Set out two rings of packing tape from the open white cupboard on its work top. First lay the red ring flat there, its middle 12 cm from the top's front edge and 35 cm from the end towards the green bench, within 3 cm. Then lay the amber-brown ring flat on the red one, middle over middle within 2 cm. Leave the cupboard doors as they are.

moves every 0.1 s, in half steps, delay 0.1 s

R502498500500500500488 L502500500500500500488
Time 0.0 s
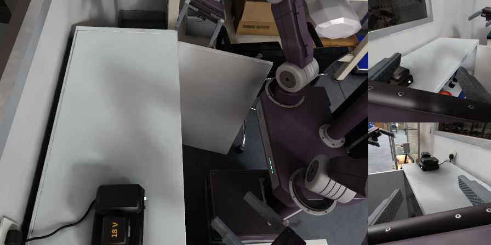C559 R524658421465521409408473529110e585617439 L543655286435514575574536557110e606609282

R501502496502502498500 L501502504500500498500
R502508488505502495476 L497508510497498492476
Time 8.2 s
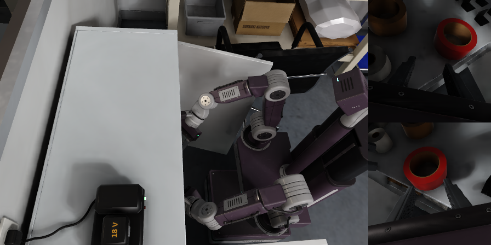C559 R505768371444568453437502578056e600692404 L502770327444568547564500576056e596695306

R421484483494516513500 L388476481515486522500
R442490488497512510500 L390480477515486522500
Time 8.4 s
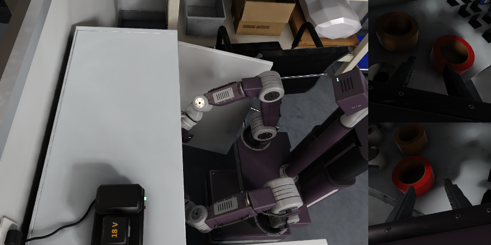C559 R498766370440566455441502581056e597693404 L493768326439563548562500579056e592696305

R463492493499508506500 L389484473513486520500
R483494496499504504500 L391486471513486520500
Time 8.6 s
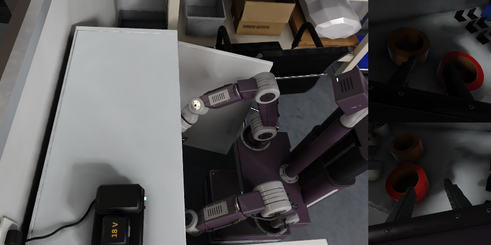C559 R493766369437564457444501583056e594694403 L481767323433556548558500581056e585699303

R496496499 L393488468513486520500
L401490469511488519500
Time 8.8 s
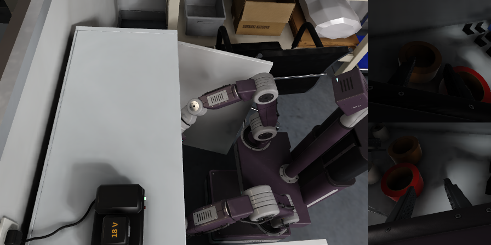C559 R491766368435563457445500583056e592695402 L470766320427550547555500584056e578704302

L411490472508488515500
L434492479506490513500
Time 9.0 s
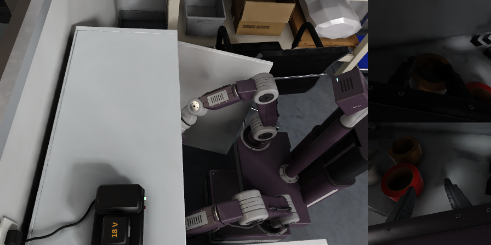C559 R491766368435563457445500583056e592694402 L460765317423544546552500586056e571710300

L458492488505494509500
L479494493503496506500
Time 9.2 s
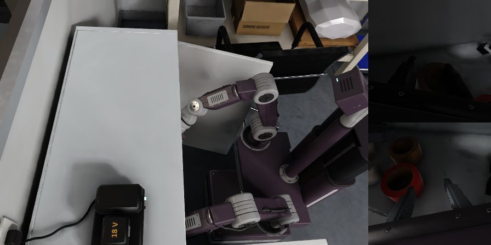C559 R491766368435563457445500583056e593694402 L453765315420541545549500587056e567714299

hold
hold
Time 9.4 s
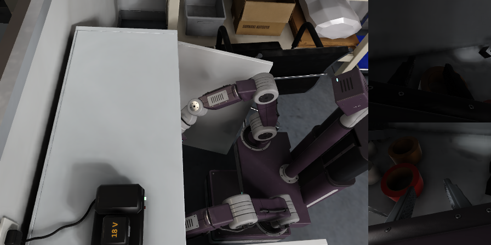C559 R491766368435563457445500583056e593694402 L452765315420539545548500588056e565716298

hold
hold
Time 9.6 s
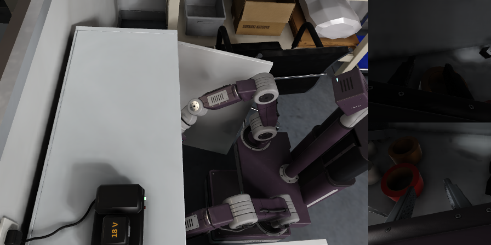C559 R491766368435563457445500583056e593694402 L452764315419539544548500588056e565716298

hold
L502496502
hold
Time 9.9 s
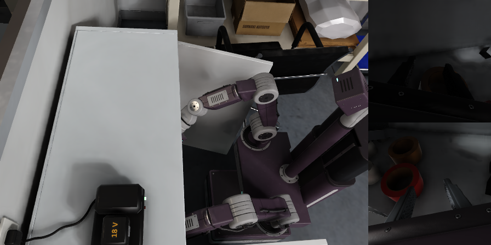C559 R491766368435563457445500583056e592694402 L452764315419539544548500588056e565716298

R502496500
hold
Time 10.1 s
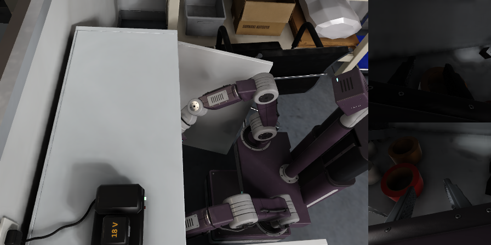C559 R491766368435563457445500583056e592694402 L452764315419539544548500588056e565716298

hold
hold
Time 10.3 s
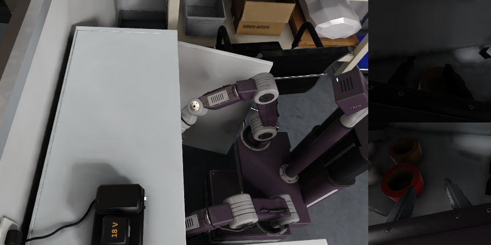C559 R491765368435563457445500583056e593694402 L452764315419539544548500588056e565716298

R496504488498498502500 L500510502497500496500
R488508473496496503500 L497522505495500491500
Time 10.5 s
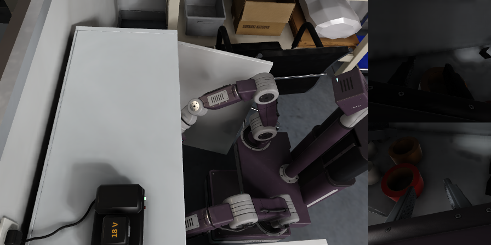C559 R491765368435563457445500583056e593694402 L452764315419539544548500588056e565716298

R475512453495494505500 L493538509492500485500
R467510438495490509500 L493546509489500481500
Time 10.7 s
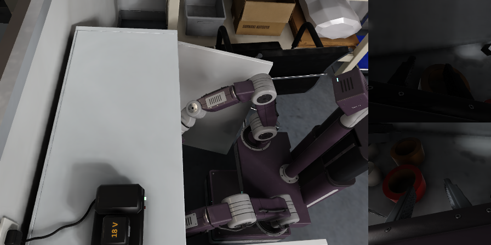C559 R489767364435561455443501582056e591695402 L451768316421544543548500588056e564717299

R462506429495488509500 L495548507489500481500
R462506429495490509500 L495542505492500483500
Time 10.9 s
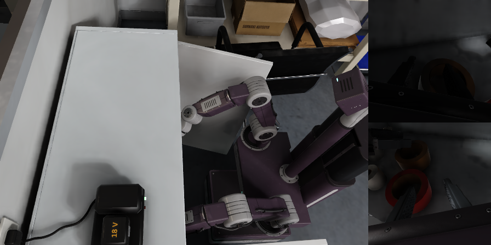C559 R485768357435559451440500580056e586697400 L450773317425551542548500588056e562719300

R468518446498494502500 L496534503492500485500
R478534469503496495500 L498526502492500489460
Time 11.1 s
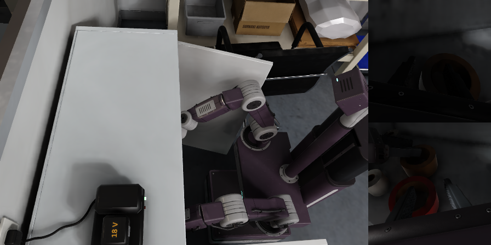C559 R481769350436557449438500578056e581700398 L449778317428556540548500588056e560722300

R486538484507498493500 L500512502495500495460
R491536491507500493500 L502502502500500498460
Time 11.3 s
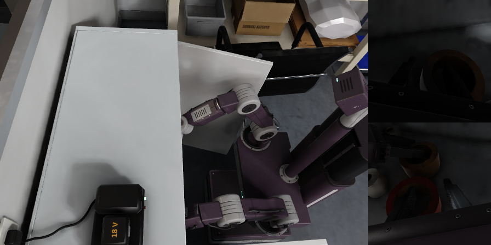C559 R479774348438560449437500577056e577702396 L449780317430560539548500587038e559724301

R495532495505500493500 L502498500500498500473
R498528498503500495500 L502498500
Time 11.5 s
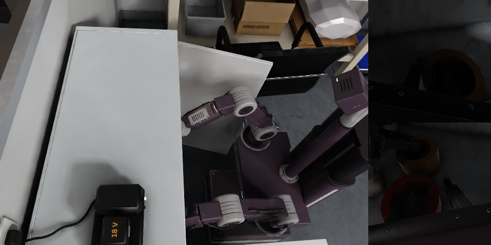C559 R478778347440563451437500577056e573705394 L449780317430560538548500588027e558724301

R500514500 L502498500500500500500
hold
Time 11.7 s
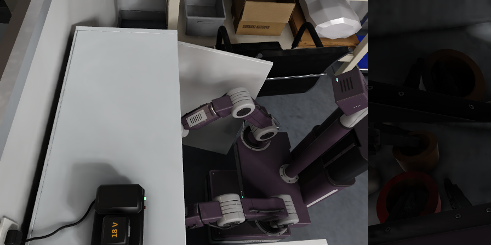C559 R478780347441564451437500577056e573705394 L449780317430560538548500588027e558724301

R502498500
R500498500500500500460
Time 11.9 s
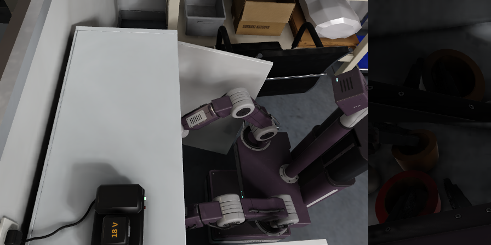C559 R478780347441564451437500577056e572706393 L449780317430560538548500588027e558724301

R500498500500500500460 L502498502
R502498502500500500460
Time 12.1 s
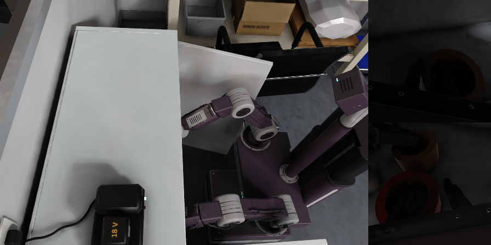C559 R477780346441564451437500577055e572706393 L449780317430560538548500588027e558724301

R502498502500500500460
hold
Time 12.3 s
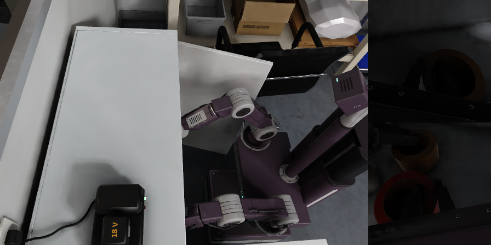C559 R478780346441564451437500577025e572706393 L449780317430560538548500588027e558724301

hold
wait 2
R506488503498500502500 L504490499503500506500
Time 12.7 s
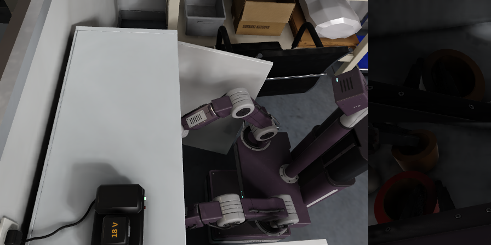C559 R477780347441564451437500577025e572706393 L449780317430560538548500588027e558724301

R511474507495500507500 L508480499506500511500
R522462515493500507500 L516464498510500517500
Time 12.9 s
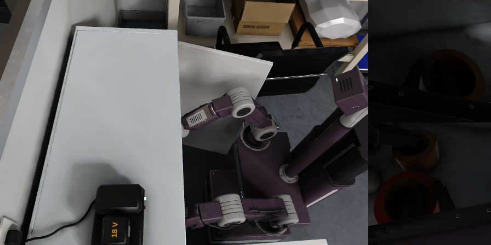C559 R478779347440563451437500577025e573705394 L449779317428558539548500588026e559724301

R536462525495498505500 L527460502513500518500
R558474536502496498500 L549468521510502511500
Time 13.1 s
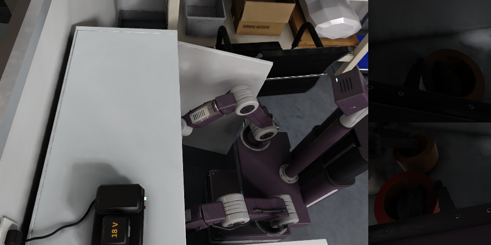C559 R480775349438560449437500577025e576703395 L451776317425552541548500588026e561721300

R577488546507494491500 L574482542504504499500
R588496554512494486500 L594492552497506490500
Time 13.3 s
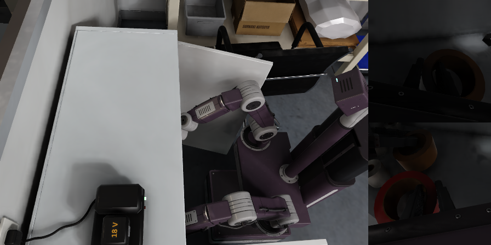C559 R487773352440562449435500576025e581700397 L457773319424548543548499588026e565716300

R593498556514492484500 L606498548494510485500
R595500558514492484500 L610500539491512481500
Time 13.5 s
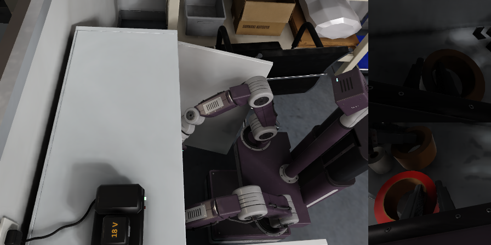C559 R496772358444566450433499575025e588696400 L467773324426552543550499587026e571709303

R595500558514492484500 L613500529487512482500
R595498558516492484500 L614498521485512480500
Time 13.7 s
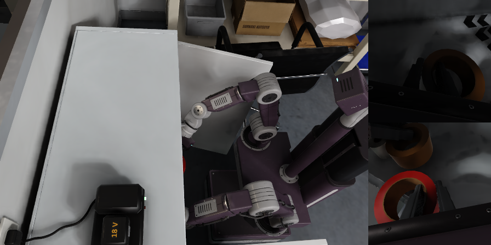C559 R508772365450572452431499572025e599693403 L481773328432559544554499584026e583701306

R595498556516492482500 L615498514487512480500
R586500551516494484500 L616498508487512480500
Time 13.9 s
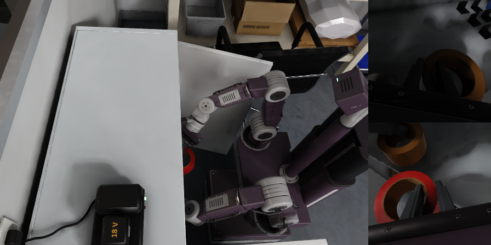C559 R516772370454576454429499570025e602692404 L490772329436564543556500583026e587698307

R573500544514494486500 L616500504485512480500
R555498533511496488500 L616500504485514480500
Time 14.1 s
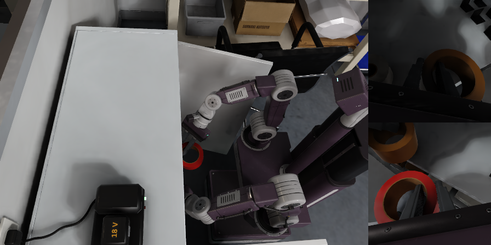C559 R526772376460581458427499568025e612691404 L505772330444571542560500580026e599694308

R536498523507498491500 L615498502485514480500
R518500514505498495500 L605498500485512480500
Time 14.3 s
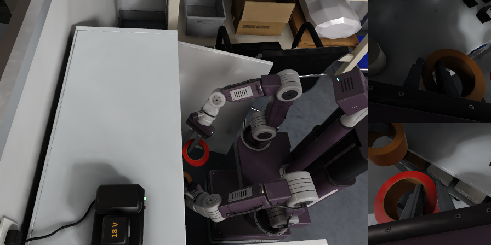C559 R529772377462583459426500568025e613691404 L514772330449575542563500577026e603693309

R507500505 L591498500485510482500
L567500501490506487500
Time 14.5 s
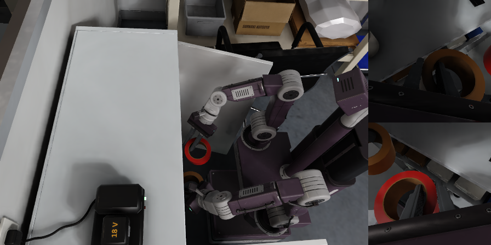C559 R531772379463584460426499567025e615691404 L525772330455580539566501575026e611691310

L544500500495504491500
L522498499
